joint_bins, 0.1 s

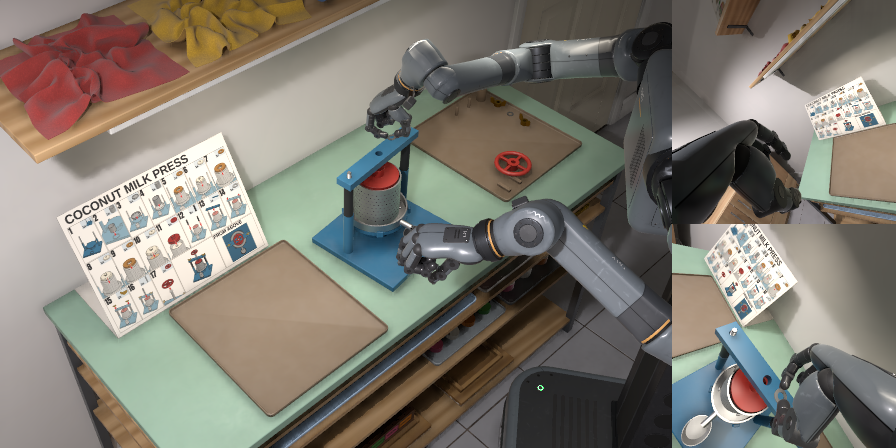R joints 50 37 -42 101 39 -101 64, 613 -130 1075, -23 -1 -97, 95 -23 -22, 5, tips 17 30 108, 25 58 109, 6 45 63, -13 42 57. L joints -24 71 39 137 61 -62 33, 489 399 1232, 34 0 -94, -94 0 -34, 24, tips 17 -18 124, 26 -74 125, 6 -44 75, -13 -40 66. Torso joints 754. Base. Camera 430 1316 2236, 15 -70 -70, -98 -21 0

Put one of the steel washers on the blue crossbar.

139 117 123 109 128 135 123 0 128 128 128 128 128 128 128 128 128 128 128 128 128 128 128 128 128 128 128 65 128 128 128 128 128 128 128 128 128 128 128 128 128 128 128 128
